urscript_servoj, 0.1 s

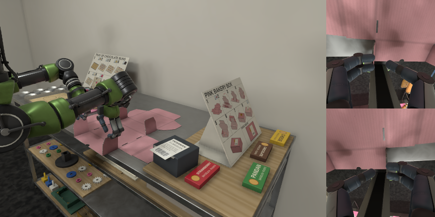R joints -4 -11 109 48 -94 98, 390 -98 76, 0 14 -99, 3 -99 -14, 21, tips 0 -19 130, 12 19 131, -12 19 131. L joints -3 -12 111 48 -92 99, 388 103 76, 1 -14 -99, 3 -99 14, 21, tips 0 19 129, 12 -20 131, -12 -19 131. Torso joints 716. Base. Camera -11 -745 463, 69 63 -35, 68 -73 2
servoj([-0.0688, -0.1836, 1.9080, 0.8381, -1.6403, 1.7101]) # right
rq_move(213) # right
set_thumb([0.000, -0.019, 0.130]) # right
set_index([0.012, 0.019, 0.131]) # right
set_middle([-0.012, 0.019, 0.131]) # right
servoj([-0.0555, -0.2097, 1.9325, 0.8321, -1.6048, 1.7324]) # left
rq_move(212) # left
set_thumb([0.000, 0.019, 0.129]) # left
set_index([0.012, -0.020, 0.131]) # left
set_middle([-0.012, -0.019, 0.131]) # left
set_torso([0.716])
set_base([0.000, 0.000, 0.0000])

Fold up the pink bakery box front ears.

servoj([0.0409, -0.1843, 1.9106, 0.8496, -1.7222, 1.6412]) # right
rq_move(207) # right
set_index([0.012, 0.022, 0.133]) # right
set_middle([-0.012, 0.021, 0.133]) # right
servoj([0.0039, -0.1760, 1.9284, 0.8328, -1.6059, 1.6450]) # left
rq_move(208) # left
set_thumb([0.000, 0.019, 0.130]) # left
set_index([0.012, -0.021, 0.132]) # left
set_middle([-0.012, -0.021, 0.133]) # left
set_base([0.000, 0.000, 0.0001])
